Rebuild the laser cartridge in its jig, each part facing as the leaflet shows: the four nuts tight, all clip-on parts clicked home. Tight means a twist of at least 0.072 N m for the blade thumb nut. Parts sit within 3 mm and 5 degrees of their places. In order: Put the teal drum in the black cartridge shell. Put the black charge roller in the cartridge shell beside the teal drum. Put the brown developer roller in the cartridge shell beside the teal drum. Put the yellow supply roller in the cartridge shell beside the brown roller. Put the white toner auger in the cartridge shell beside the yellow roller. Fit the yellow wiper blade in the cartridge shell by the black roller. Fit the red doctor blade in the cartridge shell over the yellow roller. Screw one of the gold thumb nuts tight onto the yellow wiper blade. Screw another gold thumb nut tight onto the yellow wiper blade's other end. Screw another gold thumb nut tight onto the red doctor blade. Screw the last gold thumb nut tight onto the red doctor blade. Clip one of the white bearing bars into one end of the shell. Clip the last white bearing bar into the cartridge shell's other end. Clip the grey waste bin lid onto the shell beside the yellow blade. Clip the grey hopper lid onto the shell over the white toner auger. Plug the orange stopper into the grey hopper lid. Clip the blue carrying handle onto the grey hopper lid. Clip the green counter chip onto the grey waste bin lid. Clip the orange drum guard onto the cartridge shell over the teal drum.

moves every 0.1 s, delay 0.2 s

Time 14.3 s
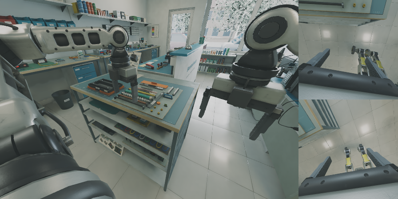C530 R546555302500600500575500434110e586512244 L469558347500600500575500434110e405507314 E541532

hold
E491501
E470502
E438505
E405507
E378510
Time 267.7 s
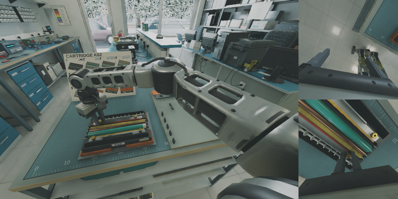C536 R437596333500600500459500409019e507532319 L375557253500600500591500542110e379506181 E475537

hold
R500500500500501500481
hold
R500500500500500500500
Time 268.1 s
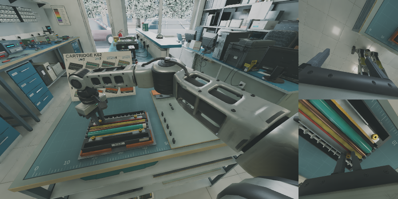C536 R437596333500600500460500408019e507532319 L375557253500600500591500542110e379506181 E475537

hold
R500500501500504500500
R500500501500523500500
R500500501500543500500
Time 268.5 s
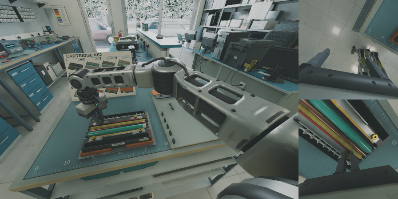C536 R437596332500600500459500409013e507533319 L375557253500600500591500542110e379506181 E475537

R500500501501553500500e499496499
R500500500501555500500
R500500500500555500500
R500500500500555500500e499498500
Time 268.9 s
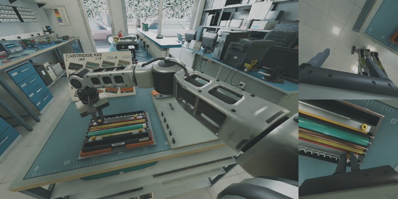C536 R437595333500600500413500451013e507531319 L375556253500600500591500542110e379505181 E475537

R500500500500555500500
R500500500500554500500e500494499
R500500500501554500500
R499500500501555500500
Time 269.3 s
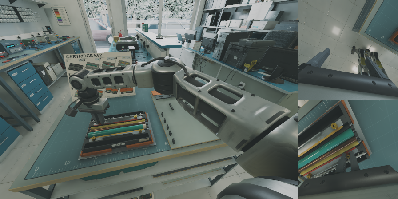C535 R437597333500600500405500531013e507532319 L374558253500600500591500542110e379506181 E475537

R499500500500555500500
R499500501500555501500e500495499
R499500501500555501500
R499500501501555500500
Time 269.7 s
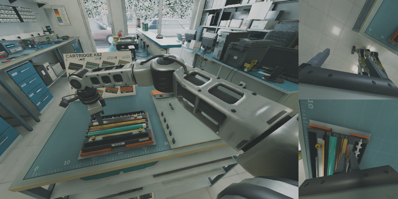C536 R437596332501600500458500591013e506529318 L374557253500600500591500542110e379506181 E475537

R499500501501555500500
R499500501501555501500e499496500
R499500501501555501500
R499500501500555501500
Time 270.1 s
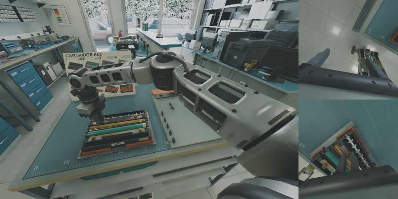C536 R437596332501600500538500592013e506528318 L374556253500600500591500542110e379505181 E475537

R500500500500556500500e499494498
R500500500500556500500
R500500500500555500500
R500500499500555500500e500496499
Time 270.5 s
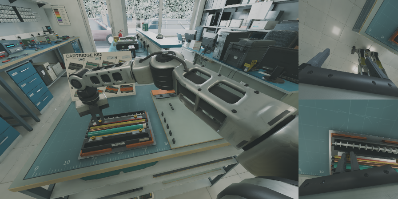C536 R437596333500600500594499534013e506526318 L375557253500600500591500542110e379506181 E475537

R500500499500555500500
R499500499500556500500e499495498
R499500501501556500500
R500500501501555501500e498494499
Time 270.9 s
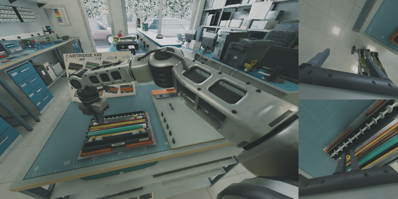C536 R437597332501600500589499455013e505525317 L374557253500600500591500542110e379506181 E475537

R500500501501555501500
R500500501500552501500
R500500501500533500500e497496498
R500500501500512500500
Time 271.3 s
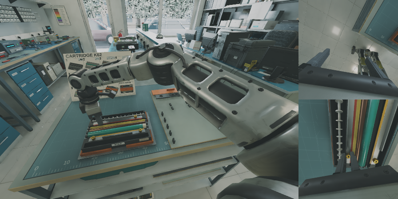C536 R437596332500600500528500404014e505523317 L375557253500600500591500542110e379506181 E475537

hold
hold
R500500501500500500510
R500500501500500500507
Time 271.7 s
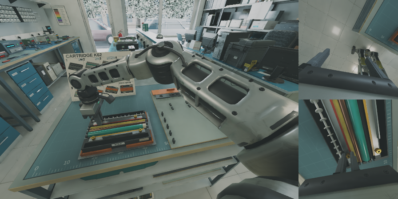C536 R437597332500600500509500400013e504522316 L374557253500600500591500542110e379506181 E475537

R500500500
hold
R502494499
R505484499
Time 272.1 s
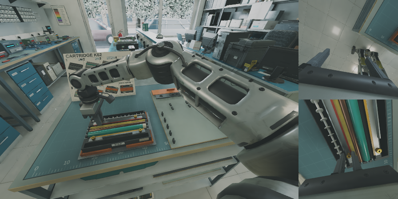C536 R437596333500600500508500400020e504522316 L375557253500600500591500542110e379506181 E475537

R516480498500499500500
R533484496500496500500
R546490495500495500500e545476513
R552495494500494500500
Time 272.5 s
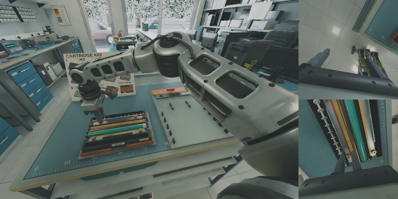C536 R445590332500600500511500401020e513516319 L375557253500600500591500542110e379506181 E475537

R553498493500494500500
R554500493500494499500
R554500493499494499500
R554500493499494499500
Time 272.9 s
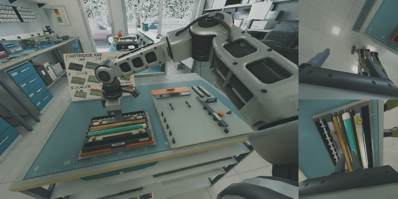C536 R467588329500600501520501402020e535509323 L375557253500600500591500542110e379506181 E475537

R555500493500495499500e552495495
R555501493500495500500e552496491
R554501493500494500500
R554500494499494499500
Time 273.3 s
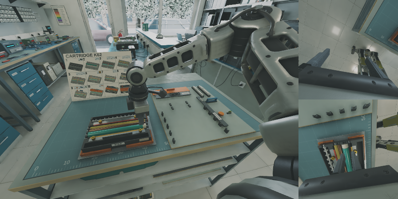C536 R491588326500600501527501404020e558507321 L375557253500600500591500542110e379506181 E475537

R555500494499494499500e558520482
R555500494500494499500e560531477
R555501493500494499500e559534470
R555501493500494499500e555538463
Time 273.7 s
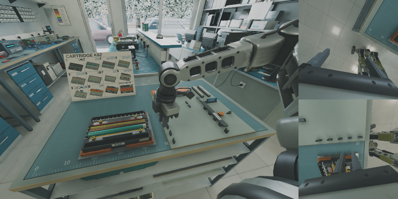C536 R514588323499600501536501407020e584515313 L375557253500600500591500542110e379506181 E475537

R555500494500494499500
R555501494500495499500
R555500494500495499503
R555500494499494498500
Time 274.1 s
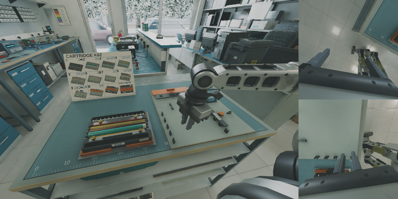C536 R538588320499600501544501410020e606531294 L374557253500600500591500542110e379506181 E475537

R555500493499494498500
R555501493500494499500
R556501493500494499500
R556501493499494499500e505508453
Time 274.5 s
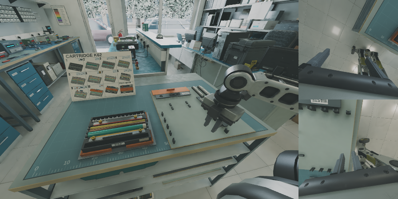C536 R561588317499600501552501414023e615547270 L375557253500600500591500542110e379506181 E475537

R556500493499494499500e504492457
R556500493500494499500e503483458
R556499493500495499500e500484466
R555499494500495499500e499489471
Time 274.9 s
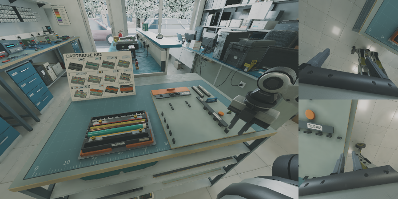C536 R585588314499600501559501419023e617546250 L375557253500600500591500542110e379506181 E475537

R555500494500494499500e498492476
R555500493500494499500e497497483
R555500493500495499500
R554501493500495499500
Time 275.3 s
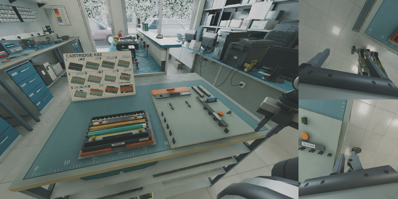C536 R608588311499600501566501425023e616543239 L374557253500600500591500542110e379506181 E475537

R554500493500494499500
R554499494500494499500e501498502
R552500494500494499500e502499507
R549500494500495499500e502497508
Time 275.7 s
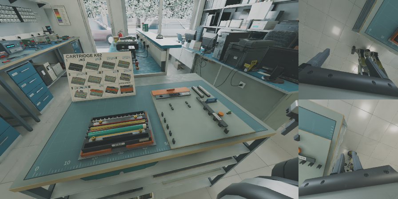C536 R632588308500600501572501430023e616542238 L375557253500600500591500542110e379506181 E475537

R541500495500496499500e502496509
R530500497500497499500e502496509
R518500499500498499500e501499506
R508500500
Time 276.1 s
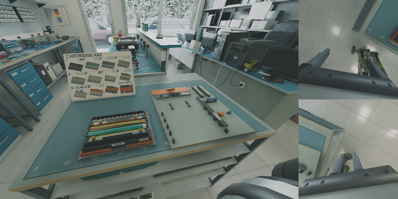C536 R650588305500600501576501435023e617540241 L374557253500600500591500542110e379506181 E475537

hold
hold
hold
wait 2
B500500504
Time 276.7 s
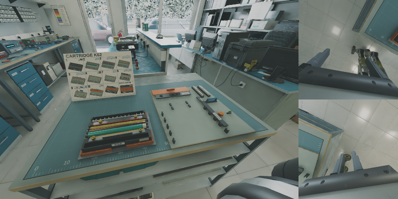C536 R652588305501600501577500436023e617540242 L375557253500600500591500542110e379506181 E475537

B500500511
B500500519
B500500527
L500500499 B501500535
R499500501 B501500542
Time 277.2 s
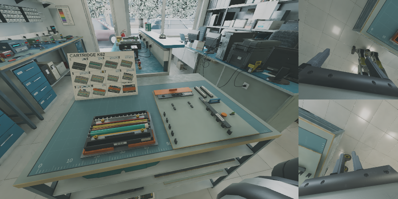C536 R652588305501600501577500436023e616540243 L375557253500600500591500542110e379506180 E475537

B500500548
B500500554
L500500499 B501500560
R500500501 B501500565
